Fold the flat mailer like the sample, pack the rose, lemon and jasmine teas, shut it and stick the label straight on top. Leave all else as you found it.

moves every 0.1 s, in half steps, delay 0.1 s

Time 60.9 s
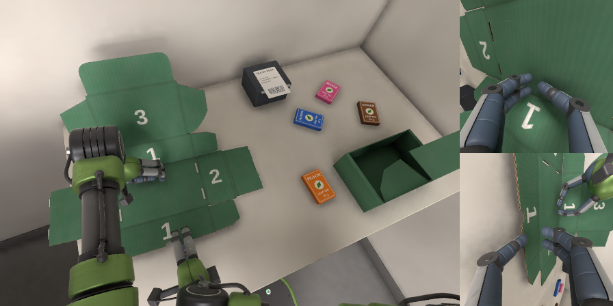C561 R486649274469557576478418553020t500479647i512516647m488516647e583588234 L463655315547585524416551483008t500510643i512485647m488485647e475585224

R491484520t500512497
Rt500510498
R491496516t500506499
R492498511503498502500t500502500
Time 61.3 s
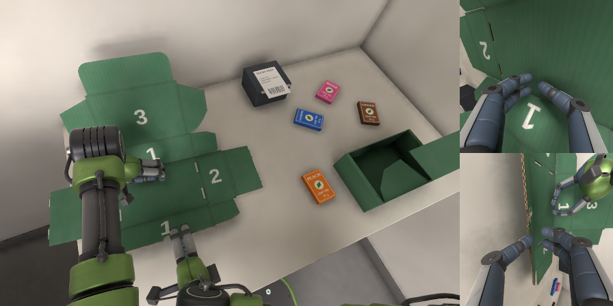C561 R486646276469554578479416550008t500490643i512516647m488516647e584588234 L463655315547585524416551483008t500511643i512485647m488485647e475585224

R493500510t500499501
Rt500495502
R499502502500500500500t500493502
R506502475494500498500t500493501
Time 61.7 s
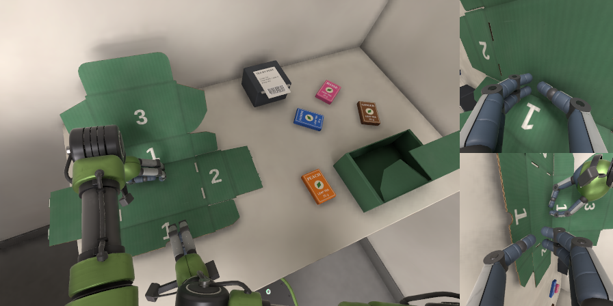C561 R485646277467553578480415549010t500489644i512516647m488516647e583588234 L462656315547585524416551483008t500510642i512485647m488485647e475585224

R514504446487500494500
R515528444486500492500
R509556467489500495500
R498558499
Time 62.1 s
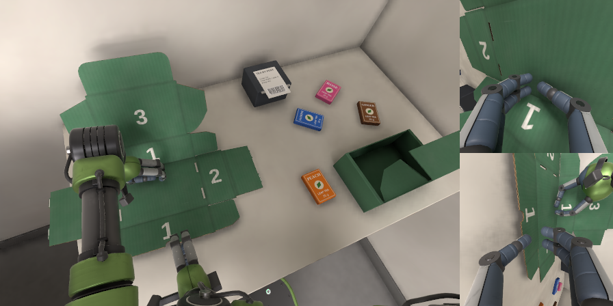C561 R487648269469558575477419554016t500483645i512516647m488516647e584588234 L463656315547585524416551483008t500510643i512485647m488485647e475585224

R493538517
R492514526
R492504529
R492502521t500499501
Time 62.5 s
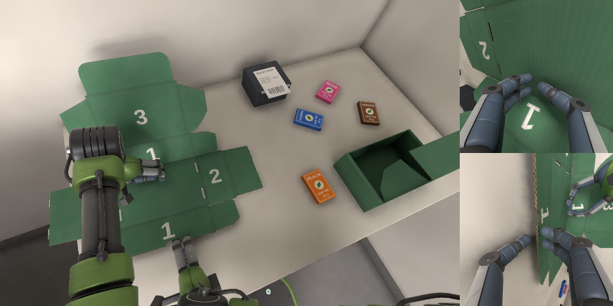C561 R486654272469560574477420555015t500484645i512516647m488516647e582588234 L462656315547585524416551483008t500510643i512485647m488485647e475585224

hold
hold
hold
R498502506
R498502510t500498501
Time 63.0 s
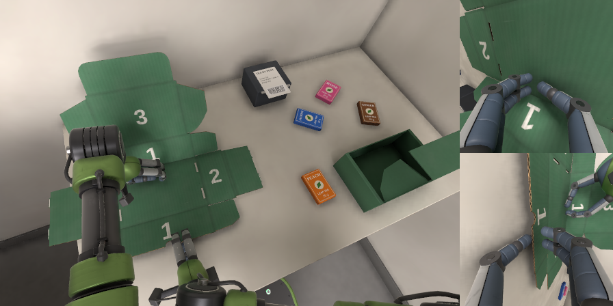C561 R486654273469560574477420555015t500484645i512516647m488516647e582588234 L463656315547585524416551483008t500510643i512485647m488485647e475585224

R498502510
R497502508
hold
Rt500498501
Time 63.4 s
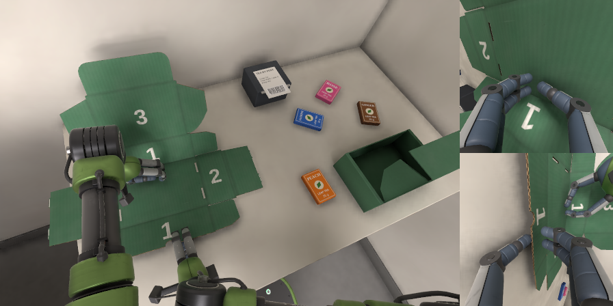C561 R485654275469560574477420555015t500484645i512516647m488516647e581588234 L463656315547585524416551483008t500510643i512485647m488485647e475585224

R498502503
hold
R506500509500494500500t500497501
R521496522500486500500
R527484534502482501500t500498500
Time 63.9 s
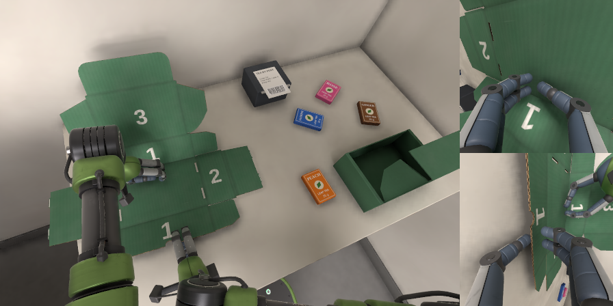C561 R486654276467560573475420555016t500483646i512516647m488516647e583588234 L462656315547585524416551483008t500510642i512485647m488485647e475585224

R522466538506488502500t500498500
R510450539511494505500
R500444542514498508500t500502499
R493446551516500509500t500504499
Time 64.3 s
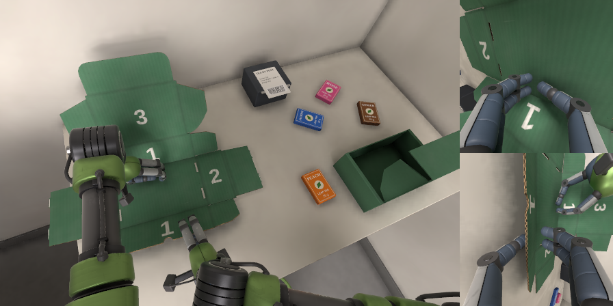C561 R489647282461556574474417549022t500477647i512516647m488516647e589588233 L463656315547585524416551483008t500510643i512485647m488485647e475585224

R488456562513500506500t500506498
R486472571504502501500t500508498
R487488574492500494500t500508498
R489504571483500490500t500508498
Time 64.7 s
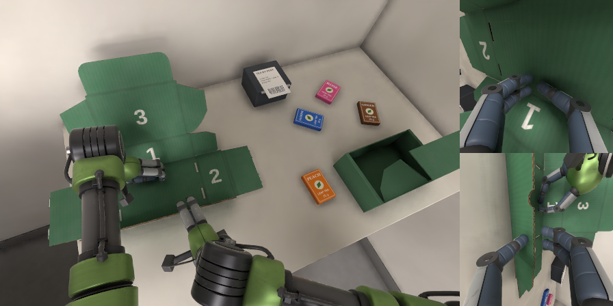C561 R488641292461553575476415547019t500480646i512516647m488516647e587588234 L463656315547585524416551483008t500510643i512485647m488485647e475585224

R489514564478500487500t500507498
R489520554478502487500
R492522543479502488500t500504499
R493522534483500490500
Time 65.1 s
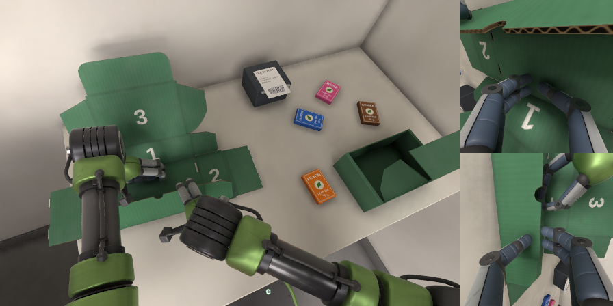C561 R486644301465565568470424558013t500486644i512516647m488516647e578587238 L463656315547585524416551483008t500510643i512485647m488485647e475585224

R495518528486500492500t500501500
R498508510489500495500t500499501
R504492488t500498501
R511480464500500500500t500497502
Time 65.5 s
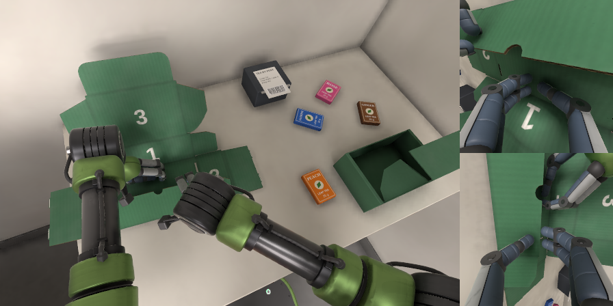C561 R486645303467570563468429563011t500487644i512516647m488516647e575587240 L462656315547585524416551483008t500510643i512485647m488485647e475585224

R517478441508500503500t500496502
R525486427509500504500t500496502
R529502420508500503500t500496501
R529504428500496500500
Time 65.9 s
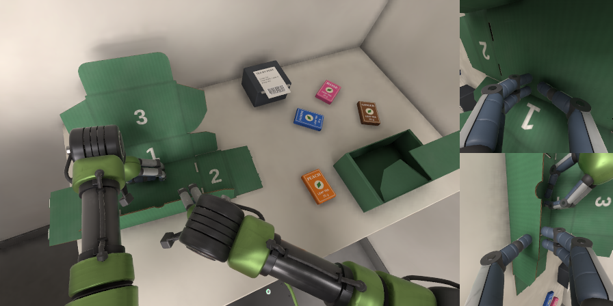C561 R490642292466567566469426560016t500483646i512516647m488516647e584588235 L463656315547585524416551483008t500510643i512485647m488485647e475585224

R527492438493488495500t500499500
R523484453486484492500
R522490462483484490500t500501499
R520498468479486488500
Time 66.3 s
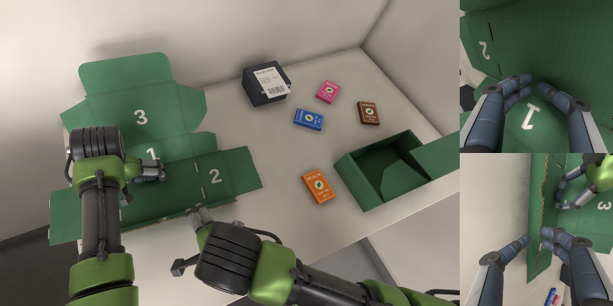C561 R495641282463572559462431561016t500482646i512516647m488516647e590588233 L463656315547585524416551483008t500510643i512485647m488485647e475585224

R519504469479488485500
R520508475477488484500
R524510483477486484500
R529514491477486484500
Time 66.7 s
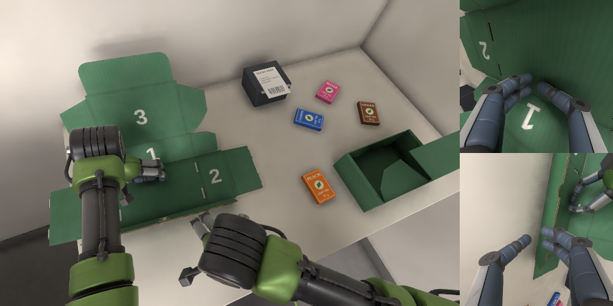C561 R499642277466582546452443566016t500483645i512516647m488516647e589588233 L463656315547585524416551483008t500510643i512485647m488485647e475585224

R532514493480486483500
R526514494483488486500
hold
hold
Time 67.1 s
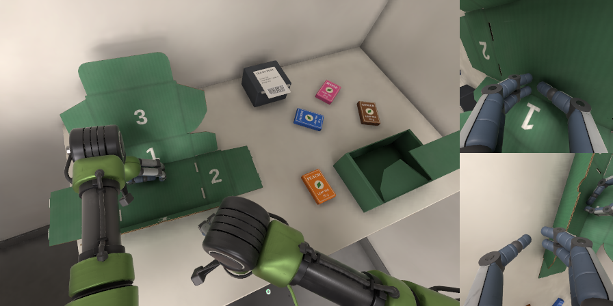C561 R504644276470589535443454568016t500483645i512516647m488516647e589588233 L463656315547585524416551483008t500510643i512485647m488485647e475585224

R499502502
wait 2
R499500502
R500500503500498500500t500503500i500496500m500496500
R506504509500486503500t500504500i500495500m500495500
R514510515501470506500t500504500i500495500m500495500
